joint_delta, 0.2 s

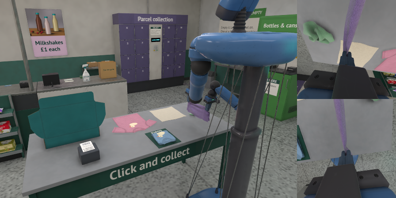R joints -24 -17 140 -6 -110 21, 330 -128 197, 24 0 -97, 0 -100 0, 4. L joints -38 35 73 -9 -96 -144, 567 -127 197, 24 0 -97, 0 100 0, 3. Torso joints 785. Base. Camera -767 999 830, 83 -44 -34, -47 -88 -1

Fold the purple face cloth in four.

R500500500500500502497 L500500500500501499497 B500500500
